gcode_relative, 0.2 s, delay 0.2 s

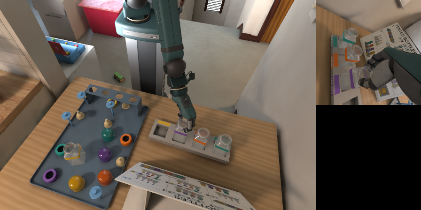R 557 335 144, 7 -5 -100, 78 62 2, 34, tips 16 21 124, 22 70 125, 3 70 126. Base. Camera 983 313 812, -59 -12 -80, -23 97 2

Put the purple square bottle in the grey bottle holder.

G91 G1 X0.2 Y0.2 Z-3.9 A0.0 B0.0 C0.0 S19.2
